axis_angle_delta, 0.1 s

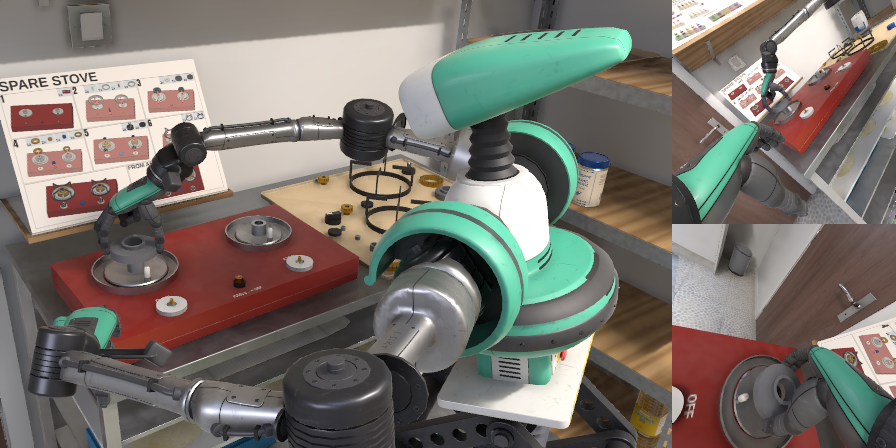R 678 103 120, 2 -2 -100, 84 54 1, 76, tips 16 2 125, 24 93 126, 6 92 126, -10 42 56, -22 41 51. L 479 382 120, 23 -32 -92, -52 76 -39, 90, tips 15 6 125, 21 -99 126, 4 -99 125, -12 -100 122, -28 -99 104. Base. Camera -115 938 729, 38 -81 -44, -89 -44 5

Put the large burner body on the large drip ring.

right position: 0.0 -0.2 -0.3; rotation: -0.14 0.99 0.00 0.5; gripper: 6.1; thumb: 0.0 2.0 0.0; index: 0.0 -0.9 0.1; middle: 0.0 -1.1 -0.1; ring: 0.0 0.0 0.0; little: 0.0 0.0 0.0
left position: 0.0 0.0 0.0; thumb: 0.0 0.0 0.0; index: 0.0 0.0 0.0; middle: 0.0 0.0 0.0; ring: 0.0 0.0 0.0; little: 0.0 -0.1 0.0
base: 0.0 0.0 0.0
